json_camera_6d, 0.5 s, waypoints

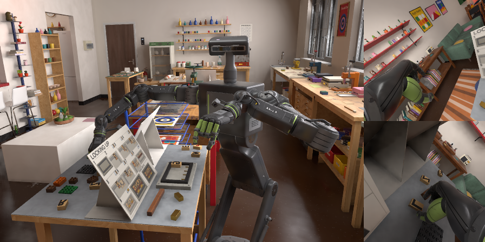R -413 220 1493, 3 97 22, -1 22 -97, 24, tips 15 20 124, 15 74 125, 6 43 74, -10 40 66, -22 39 59. L 70 77 982, -35 93 -8, 67 31 67, 37, tips 15 -11 124, 15 -82 126, 6 -43 74, -10 -40 66, -21 -39 59. Base. Camera 657, -2 -96 -26
{"right": {"position": [-0.413, 0.220, 1.493], "rotation": [1.000, -0.024, -0.014, -0.009, 0.223, -0.975], "gripper": 0.024, "thumb": [0.015, 0.020, 0.124], "index": [0.015, 0.074, 0.125], "middle": [0.006, 0.043, 0.074], "ring": [-0.010, 0.040, 0.066], "little": [-0.022, 0.039, 0.059]}, "left": {"position": [0.070, 0.077, 0.982], "rotation": [-0.654, -0.180, 0.735, 0.672, 0.308, 0.674], "gripper": 0.037, "thumb": [0.015, -0.011, 0.124], "index": [0.015, -0.082, 0.126], "middle": [0.006, -0.043, 0.074], "ring": [-0.010, -0.040, 0.066], "little": [-0.021, -0.039, 0.059]}, "base": [0.000, 0.000, 0.000]}

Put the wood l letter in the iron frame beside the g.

{"right": {"position": [-0.410, 0.259, 1.497], "rotation": [1.000, -0.024, -0.014, -0.008, 0.224, -0.974], "gripper": 0.024, "thumb": [0.014, 0.019, 0.124], "index": [0.015, 0.074, 0.125], "middle": [0.006, 0.043, 0.075], "ring": [-0.010, 0.041, 0.066], "little": [-0.021, 0.039, 0.060]}, "left": {"position": [0.070, 0.077, 0.982], "rotation": [-0.653, -0.176, 0.737, 0.676, 0.303, 0.672], "gripper": 0.036, "thumb": [0.015, -0.011, 0.124], "index": [0.015, -0.083, 0.126], "middle": [0.006, -0.044, 0.073], "ring": [-0.010, -0.041, 0.065], "little": [-0.021, -0.039, 0.059]}, "base": [0.000, 0.000, 0.000]}
